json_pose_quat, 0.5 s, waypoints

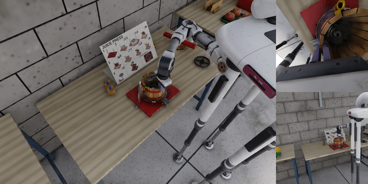R 370 320 867, 1 0 -100, 99 17 1, 9. Base. Camera -228 721 1806, 54 -22 -81, -38 -93 0
{"arm": {"position": [0.370, 0.320, 0.867], "rotation": [0.004, 0.645, 0.764, 0.001], "gripper": 0.009}, "base": [0.000, 0.000, 0.000]}

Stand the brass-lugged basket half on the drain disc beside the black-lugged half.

{"arm": {"position": [0.370, 0.320, 0.863], "rotation": [0.006, 0.649, 0.761, 0.002], "gripper": 0.000}, "base": [0.000, -0.001, 0.000]}
